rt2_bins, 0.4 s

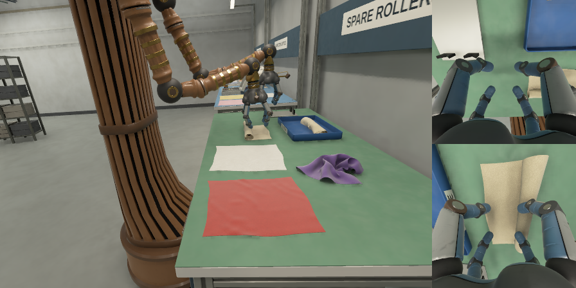R 555 16 875, 10 0 -100, -70 71 -7, 85, tips 0 -53 178, 53 0 179, 0 52 179, -53 0 179. L 647 247 938, 0 0 -100, 70 -72 0, 70, tips 0 45 179, 44 0 179, 0 -45 179, -44 0 179. Base. Camera 433 -1133 1186, -9 93 -34, 100 7 -7

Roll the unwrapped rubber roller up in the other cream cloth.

0 131 128 135 128 128 128 135 128 128 128 128 128 128 128 128 128 128 128 128 128 128 128 128 128 128 164 128 128 128 128 128 128 128 128 128 128 128 128 128 128 128
